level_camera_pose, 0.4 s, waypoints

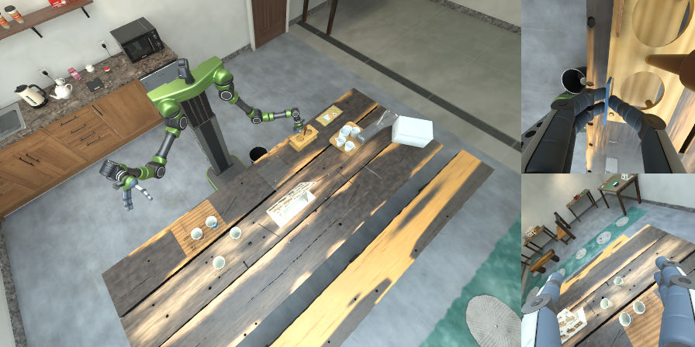R -692 1025 379, 38 51 -77, -91 37 -20, 126, tips 0 -75 146, 12 74 147, -12 74 147. L 240 1703 1324, -8 99 10, 63 13 -76, 0, tips 0 7 144, 12 -8 146, -12 -8 146. Base. Camera 1850, -6 89 46, 100 6 0
R327756345538551423409537480126t500500500i500500500m500500500 L560926581492599510563513424000t500500500i500500500m500500500 B500500500

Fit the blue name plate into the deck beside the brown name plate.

L560928581492599510563513423000t500482491i500518491m500519490
